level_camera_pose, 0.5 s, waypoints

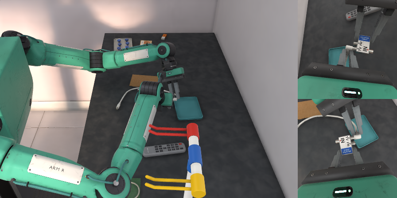R 70 799 912, 28 80 53, 95 -16 -25, 34. L 122 791 963, 21 77 -60, -92 37 15, 11. Camera 1651, 0 64 77, 100 -1 0
R518700478528580553595484475034 L531698491521577440408537515011

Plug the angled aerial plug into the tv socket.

R520699477531580552594482470000 L534698489518578440408535518000
